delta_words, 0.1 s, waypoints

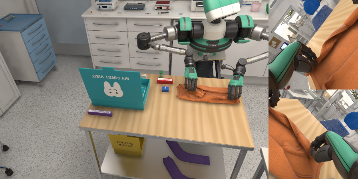R 317 887 1117, -3 98 -21, -2 -21 -98, 0, tips 16 46 120, 21 59 125, 4 57 124, -12 55 122, -28 57 109. L 532 901 1031, -8 91 -41, 54 38 75, 0, tips 16 -43 123, 21 -57 125, 4 -55 125, -13 -51 122, -27 -53 109. Base. Camera 1739, -4 62 79, 100 6 0

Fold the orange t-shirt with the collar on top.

R right 2 down 4 away 4 tipaway 2t501510495i499490496m500497499r500500500l500500500 L right 2 down 2 away 6 tipaway 4 ccw 1 tipright 1 open 1t500492497i499509497m500502499r500499500l500498500 B500500500
